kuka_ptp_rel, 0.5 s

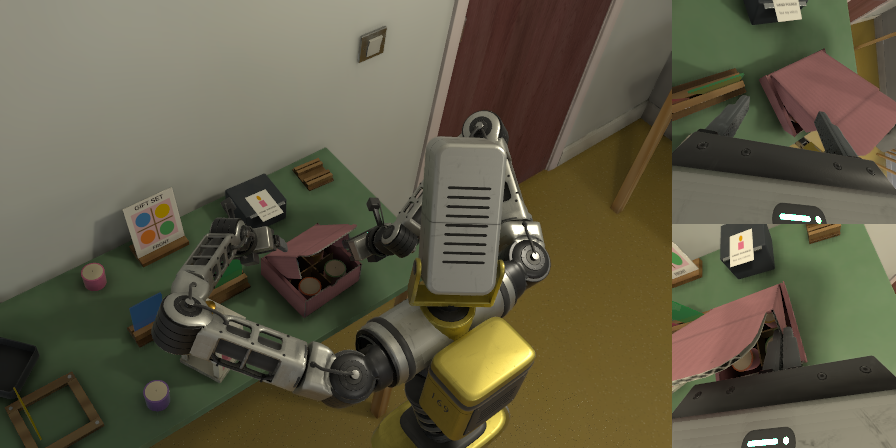R joints 111 28 -130 134 -143 70 125, 421 -99 127, 68 5 -73, 0 -100 -7, 2. L joints 114 44 -123 104 -61 41 13, 482 106 178, 18 -51 -84, -54 -77 35, 92. Torso joints 454. Base. Camera -432 717 1592, 48 -43 -76, -60 -80 7

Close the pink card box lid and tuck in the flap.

R: PTP_REL {A1 0.01, A2 -0.06, A3 0.04, A4 -0.02, A5 0.07, A6 0.03, A7 0.00}
R: GRIP(0.0)
L: PTP_REL {A1 -16.15, A2 -17.84, A3 8.19, A4 -23.55, A5 11.03, A6 1.11, A7 -3.08}
